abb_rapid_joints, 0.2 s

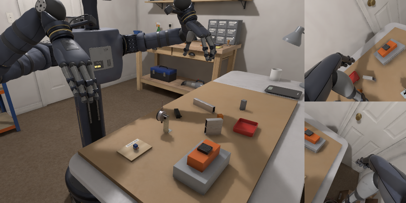R joints 86 55 -51 103 69 -98 38, 559 -296 1084, 0 0 -100, 100 0 0, 96, tips 15 -12 123, 21 106 124, 4 106 125, -13 107 122, -28 104 102. L joints 102 42 -68 99 72 -97 52, 572 187 1116, 0 0 -100, -100 0 0, 96, tips 15 12 123, 21 -106 124, 4 -106 125, -13 -107 122, -28 -104 102. Torso joints 603. Base. Camera 1063 -500 1282, -68 61 -41, 67 74 1
T_ROB_R: MoveAbsJ [85.7,55.4,-51.1,102.9,69.1,-97.6,38.4], vmax, fine, tool0;
T_ROB_R: g_MoveTo 96.0;
T_ROB_R: Set_thumb [14.9,-12.0,123.1];
T_ROB_R: Set_index [21.1,105.6,124.2];
T_ROB_R: Set_middle [3.9,106.3,125.3];
T_ROB_R: Set_ring [-12.6,106.7,121.6];
T_ROB_R: Set_little [-28.1,104.4,102.2];
T_ROB_L: MoveAbsJ [101.9,42.1,-68.0,98.6,72.4,-97.1,51.9], vmax, fine, tool0;
T_ROB_L: g_MoveTo 96.0;
T_ROB_L: Set_thumb [15.1,12.0,123.1];
T_ROB_L: Set_index [21.1,-105.7,124.2];
T_ROB_L: Set_middle [4.0,-106.2,125.3];
T_ROB_L: Set_ring [-12.5,-106.9,121.5];
T_ROB_L: Set_little [-28.1,-104.4,102.2];
Set_torso [603.3];
Set_base [0.0,0.0,0.0];

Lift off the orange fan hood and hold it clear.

T_ROB_R: MoveAbsJ [85.9,55.6,-50.9,103.5,69.3,-97.9,38.7], vmax, fine, tool0;
T_ROB_L: MoveAbsJ [102.0,42.4,-67.8,99.2,72.6,-97.3,52.2], vmax, fine, tool0;
Set_base [37.3,-0.3,-0.8];
